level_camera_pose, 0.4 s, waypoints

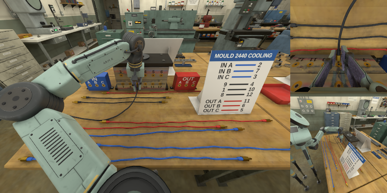R -47 337 470, 0 99 17, -100 0 0, 15. Base. Head -14 41. Camera 406, 0 66 75, 100 0 0
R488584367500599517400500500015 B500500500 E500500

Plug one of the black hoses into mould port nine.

R488584368500598517400500499000 E500499
